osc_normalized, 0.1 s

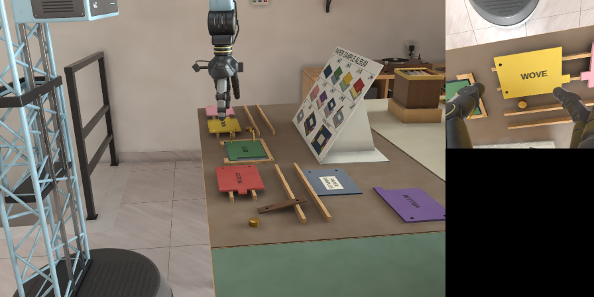R 529 84 85, 0 0 -100, 13 99 0, 118, tips 0 -72 176, 30 125 157, 0 69 178, -30 125 157. Camera 526 -1330 448, -1 94 -34, 100 -1 -3

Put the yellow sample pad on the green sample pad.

[-0.003, 0.014, -0.003, 0.000, 0.000, 0.275, -0.55, 0.000, 0.000, 0.000, 0.000, 0.000, 0.000, 0.000, 0.000, 0.000, 0.000, 0.000, 0.000]
